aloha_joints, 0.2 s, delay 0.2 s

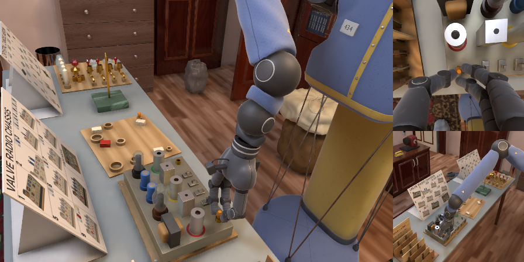R joints 112 -8 -128 91 -50 12 -74, 756 211 83, 15 1 -99, -13 -99 -3, 0, tips 0 -14 176, 15 14 178, -15 4 175. Torso joints 698. Base. Camera 1090 616 651, -42 -72 -55, -89 46 8
[1.947, -0.137, -2.238, 1.582, -0.866, 0.210, -1.287, 0.00, 0.000, -0.014, 0.176, 0.015, 0.014, 0.178, -0.015, 0.004, 0.175, 0.698, 0.000, 0.000, 0.000]

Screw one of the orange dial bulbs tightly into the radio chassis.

[1.856, -0.094, -2.110, 1.542, -1.024, 0.142, -0.585, 0.00, 0.000, 0.002, 0.169, 0.015, 0.000, 0.172, -0.015, -0.001, 0.173, 0.698, 0.000, 0.000, 0.000]
